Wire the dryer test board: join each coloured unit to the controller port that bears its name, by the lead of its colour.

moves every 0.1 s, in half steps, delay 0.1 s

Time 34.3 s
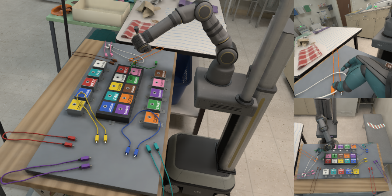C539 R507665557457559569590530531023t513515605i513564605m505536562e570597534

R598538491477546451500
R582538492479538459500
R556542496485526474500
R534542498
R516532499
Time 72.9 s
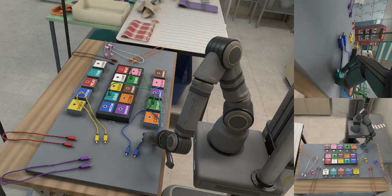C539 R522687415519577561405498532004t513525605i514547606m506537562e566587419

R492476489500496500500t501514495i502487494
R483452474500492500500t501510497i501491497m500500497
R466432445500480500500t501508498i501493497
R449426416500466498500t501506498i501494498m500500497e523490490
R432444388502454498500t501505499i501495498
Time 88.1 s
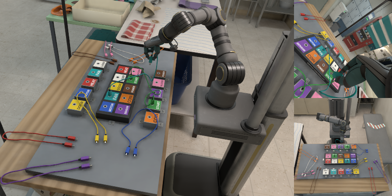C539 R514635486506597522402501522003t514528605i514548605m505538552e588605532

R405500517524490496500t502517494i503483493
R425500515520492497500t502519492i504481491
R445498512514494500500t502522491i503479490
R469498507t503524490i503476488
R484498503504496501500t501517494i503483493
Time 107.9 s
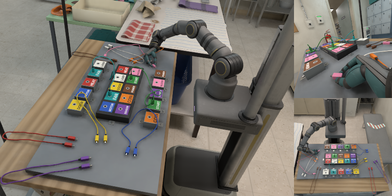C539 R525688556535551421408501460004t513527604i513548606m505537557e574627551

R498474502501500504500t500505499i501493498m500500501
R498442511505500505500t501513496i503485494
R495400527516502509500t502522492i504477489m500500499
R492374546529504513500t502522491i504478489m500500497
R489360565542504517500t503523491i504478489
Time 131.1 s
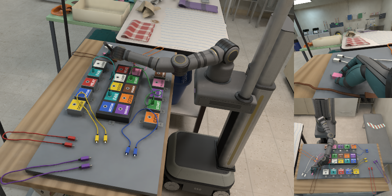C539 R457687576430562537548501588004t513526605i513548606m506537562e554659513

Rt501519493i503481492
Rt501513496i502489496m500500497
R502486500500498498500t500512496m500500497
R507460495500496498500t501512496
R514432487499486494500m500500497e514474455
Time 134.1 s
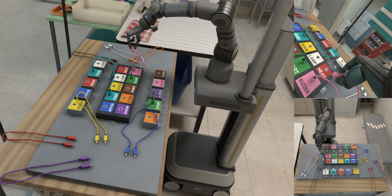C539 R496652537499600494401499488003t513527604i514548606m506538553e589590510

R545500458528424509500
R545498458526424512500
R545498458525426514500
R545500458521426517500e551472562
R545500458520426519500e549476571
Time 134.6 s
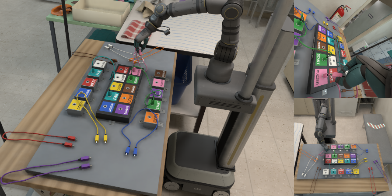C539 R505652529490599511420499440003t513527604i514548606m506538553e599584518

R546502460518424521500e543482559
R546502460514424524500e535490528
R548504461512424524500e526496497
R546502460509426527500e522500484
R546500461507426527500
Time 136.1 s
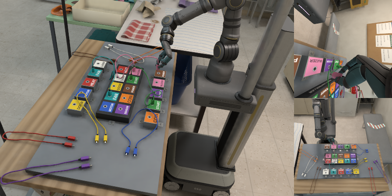C539 R528658506447577465551496414003t514527604i514547605m506538553e605581538

R504576497t502515495i502486494e459538615
R502564498t501518493i503484493e464534583
R500540500t502520492i504481491e478522547
Rt501523491i504479490e489510520
Rt501519492i504481491
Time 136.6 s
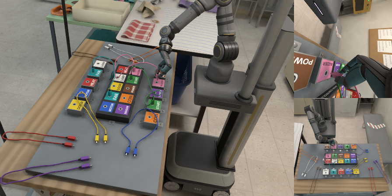C539 R529670505447575461556497417003t515527604i513547605m506538553e598587559

Rt500511497i502489496
hold
hold
R498502500505500503500t500512496
R498508502512500510500e510498500
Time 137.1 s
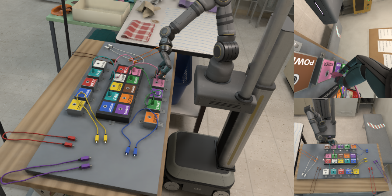C539 R529671505447576462556497417003t515527605i514547605m506538553e598587560

R500510502514500512500e511500506
R500510502e506504513
R500508500e500506514
hold
hold
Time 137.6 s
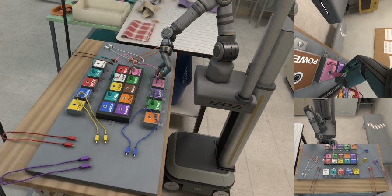C539 R529672505443575466556505417003t515527604i514547605m506538553e599587561

hold
hold
R500500502498500500500t499512496i502488495
Re498508514
R500504502
R500506502e496514523
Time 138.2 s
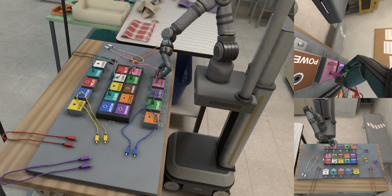C539 R529673505443575466555505417003t514527604i514547605m506538553e599588562

R500508500e494514523
R500508500e494514523
Re495510515
hold
R498504502t502515495i503485494
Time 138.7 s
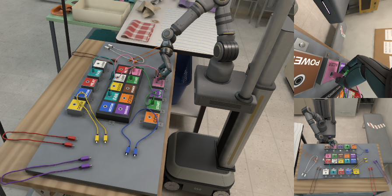C539 R529674505443574466556505417003t512527604i513547605m506538553e598590567

Rt502517494i503483493
Rt502520493i503480491
Rt503521492i502477489
R496502503t504523490i503475487
Rt504524489i504474486
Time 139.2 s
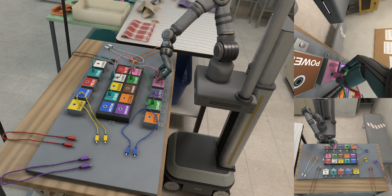C539 R530674505443575466556505417002t512528604i514548605m506538553e598591567

Rt504525489
hold
R496502503t504528486i506471483
R497504505t504529486
R495508507500498500500e493512516
R495510507500494500500i506470482e489518520
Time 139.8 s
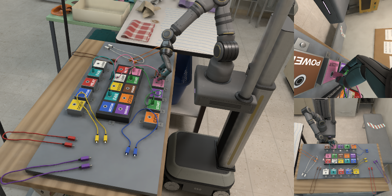C539 R529674505443575466556505417002t513529604i513548605m506538553e598591567

R495510507500486500500e482524525
R495510507500478500500e475530529
R493510507500472500500e467534530
R493512507500466500500e461540531
R493512507502462500500e458544530
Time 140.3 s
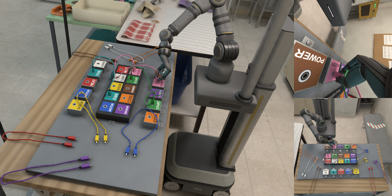C539 R529675506447574460564504423002t513529604i514548605m506538553e595595572

R491512506502460500500e456548528
R492508503502468500500e465542522
R494502501e479530518
R496500501
hold
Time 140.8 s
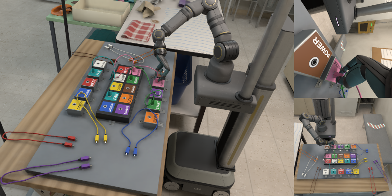C539 R529676506457574448580504440002t513529604i513548605m506538553e588603577

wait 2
R498500500t502521491i504478489
R498498500t500506498i501493498e499508506
Rt500499500i500501500
R498498502t500499500i500501500
R501492504t500498500i500501500
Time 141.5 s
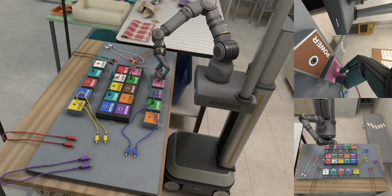C539 R529676506458575448580504441004t514527604i513549606m506538553e588604579

R506482509t500498500i500501500e514502512
R514464520t499494500i499506499m500500502e532504521
R521446529i499508499m500498503e547502524
R526436534i499506499m500499506e556492517
R526438532i500503500m500500504e554484509
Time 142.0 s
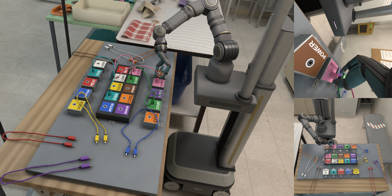C539 R531671508458575448580504441012t513522604i513555605m506537554e592605581

R520456523m499500505
Rm499500504
hold
Ri500499500m500500502
hold
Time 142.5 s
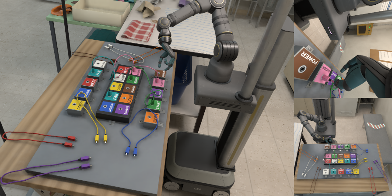C539 R534663512458575449580505441014t513521604i513559605m505536562e599603582

hold
hold
hold
R498498500
hold
hold
R498500500
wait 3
R497472505500502502500t500494500i500506500
R490442510503506504500
R475406529510516512500
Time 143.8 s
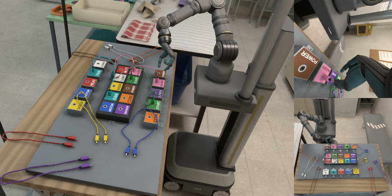C539 R534662512458575449580505441016t513520604i513559605m505536562e599602582

R461386545518526519500
R453370559525536526500
R452364561528542530500
R453360557534546531500
R456360548538550530500
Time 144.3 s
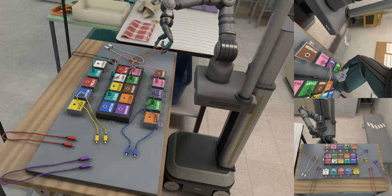C539 R526640522440573467567522429023t513515604i513564605m505536562e610594576

R455362532542552529500
R452370515545554527500
R441390490549556522500
R428418470547556516500
R408474461540552507500
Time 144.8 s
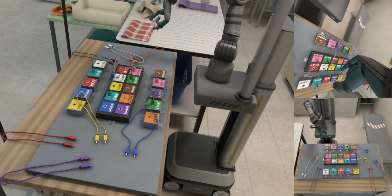C539 R516613529423563512532554422023t513515604i513564605m505536562e617584558

R391528466528546499500
R394580488512536488500
R404614511499526480500
R422634530490520475500
R432644540483518473500
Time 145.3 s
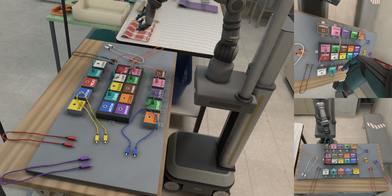C539 R498617525434559546511568428023t513515604i513564605m505536562e601582526

R451650547476520466500
R468650550471522460500
R483652556466526455500
R489648563462530456500
R484644574459536463500
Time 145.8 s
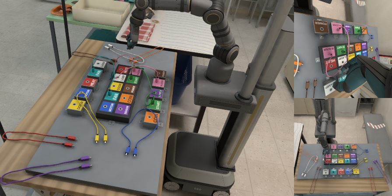C539 R489648533458580543515553416023t513515604i513564605m505536562e579593519

R476634585456540469500e402590566
R466618595450546482500e415590582
R458596599448550495500
R449564594451554511500
R442534585457556524500
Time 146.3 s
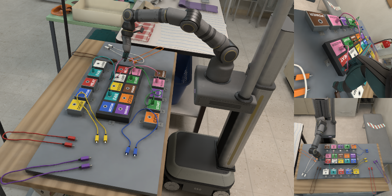C539 R484675549485596522496522403023t513515604i513564605m505536562e559610532

R439504568471550533500
R443486546484540535500
R461486523495524529500
R480496503501510520500i499499500
R493504495
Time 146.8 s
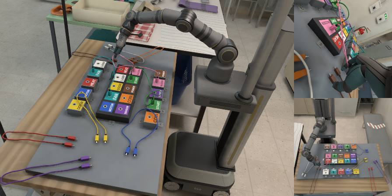C539 R473677561472596509465498407023t513515604i513565605m505536562e558613543

Ri499498500
hold
hold
hold
R492518503502500500500t500502500i500497500
R487534506504500499500t500505500i500495500
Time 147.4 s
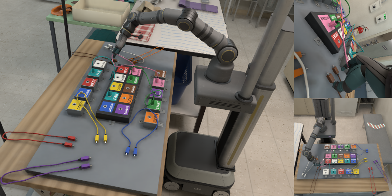C539 R472678560467594510464498407023t513515604i513564605m505536562e558612542

R483546507506500499500i500495500
R485546509t500504500i500495500
R489536508t500503500i499500500
R493526507t499503500i499501500
R495516505t499503500
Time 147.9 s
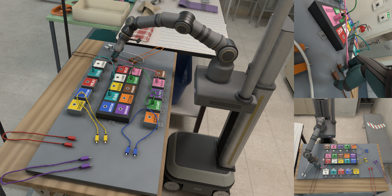C539 R470685561467594512464500407016t513520604i513560605m505536562e556616543

Rt500503500
Rt500504500
hold
Rt500503500i499500500
Rt500503500
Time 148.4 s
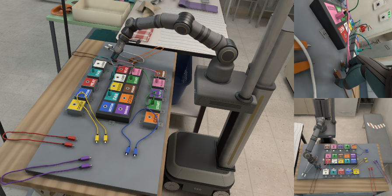C539 R470686561467594512464500407013t513525604i513563605m505536562e556617543

Rt500503500
Rt500503500
Rt500503500i499500500
Rt500503500
Rt500503500
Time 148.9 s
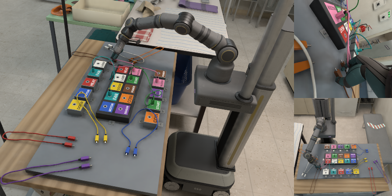C539 R470686561467594512464500407009t513529604i513565605m505536562e556617543

Rt500503500
Rt500503500
Rt500503500i500499500
Rt500503500
Rt500503500
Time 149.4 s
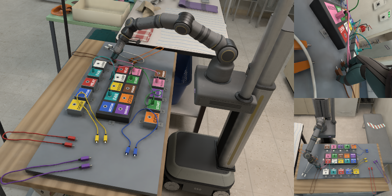C539 R470686561467594512464500407006t513533604i513565605m505536562e556617543

Rt499504500i499500500
Rt500504500
Rt500504500i499500500
Rt500504500i499498500
Rt501507497i500491499m500500499
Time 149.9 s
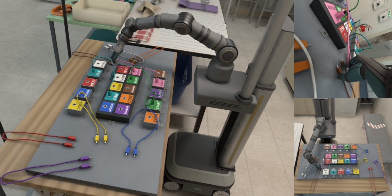C539 R470686561467594512464500407001t513538605i514567605m505536562e556618543

Rt502515494i501482497m500500497
Rt500502500i499499500m500500501
Rt501509497i500492499m500500499
Rt502517493i501484497m500500498
Rt502522490i501479495
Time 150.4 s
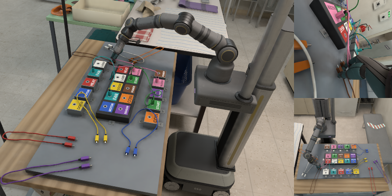C539 R470686561467594512464500407000t513542604i514564605m505537561e556618543

Rm500500497
hold
Rm500500497
hold
hold
hold
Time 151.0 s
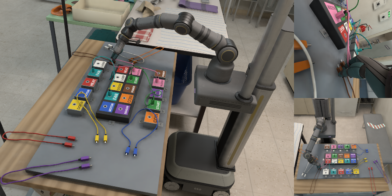C539 R470686561467594512464500407000t513544603i513564605m505539558e556618543

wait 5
R504486499502512498500t502517492i502482496m500500497
R509472494502528498500t501513494i501486497
R516462487502550500500t501510496i501489498e532436442
R522466484502566500500t501508497i500491499m501500498
R525476481502578502500t501506498i500493499m501500498
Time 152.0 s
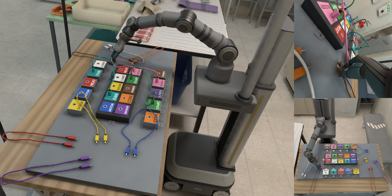C539 R471683560470594517453500412000t513543604i513564605m505539556e558612539

R527486481502582500500t501506498i500494499
R527494481502584500500t500505498m500499499
R525498481502582500500i500495499m500498499
R523500482502578502500t500505499i500496500m500498500
R520502484502572502500e519510411
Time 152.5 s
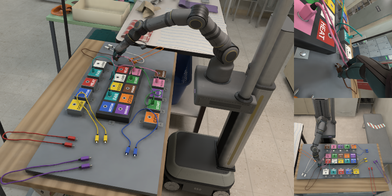C539 R476681557484593532413501451000t513542604i513563605m506538555e567601525

R516506487502562502500t500504499m500499501e509526411
R512514490502550502500e502536420
R507526495502532502500e495532450
R504536499498516500500m500499501e489522484
R503532504477506498500e484502527
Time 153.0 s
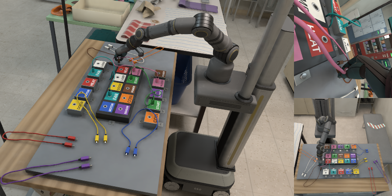C539 R480683555497593537401501490000t513541604i513563606m506538555e570605509

R501520508455502496500m500499501
R500506512438502495500
R498502513430500496500
R498502513428500494500
R498504513426500495500
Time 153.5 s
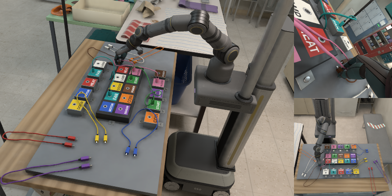C539 R480687555500599510400501492000t513541604i513563605m505537556e566604519

R498504513426500495500
R498506513426500495500
R498508513426500495500
R500510510426500495500e467560581
R500512510426500495500
